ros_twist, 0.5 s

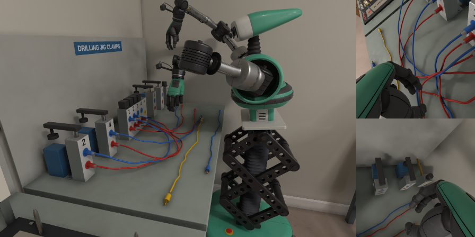R 480 -124 1278, -15 24 -96, 69 -67 -27, 25, tips 15 27 124, 24 67 125, 6 67 125, -10 40 66, -21 39 59. L 408 147 1005, 6 -26 -96, 1 -97 26, 25, tips 15 -27 124, 24 -66 125, 6 -67 125, -10 -40 66, -21 -39 60. Base. Camera 145 1087 1310, 23 -91 -35, -97 -24 0

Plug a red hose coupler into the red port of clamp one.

right_twist: {linear: {x: 0.000, y: 0.000, z: 0.000}, angular: {x: 0.00, y: 0.00, z: 0.00}}
right_gripper: {position: 0.025}
right_thumb: {thumb_x: 0.000, thumb_y: 0.000, thumb_z: 0.000}
right_index: {index_x: 0.000, index_y: 0.000, index_z: 0.000}
right_middle: {middle_x: 0.000, middle_y: 0.000, middle_z: 0.000}
right_ring: {ring_x: 0.000, ring_y: 0.000, ring_z: 0.000}
right_little: {little_x: 0.000, little_y: 0.000, little_z: 0.000}
left_twist: {linear: {x: 0.000, y: 0.000, z: 0.000}, angular: {x: 0.00, y: 0.00, z: 0.00}}
left_gripper: {position: 0.024}
left_thumb: {thumb_x: 0.000, thumb_y: 0.000, thumb_z: 0.000}
left_index: {index_x: 0.000, index_y: 0.000, index_z: 0.000}
left_middle: {middle_x: 0.000, middle_y: 0.000, middle_z: 0.000}
left_ring: {ring_x: 0.000, ring_y: 0.000, ring_z: 0.000}
left_little: {little_x: 0.000, little_y: 0.000, little_z: 0.000}
cmd_vel: {linear: {x: -0.027, y: 0.017}, angular: {z: -0.283}}
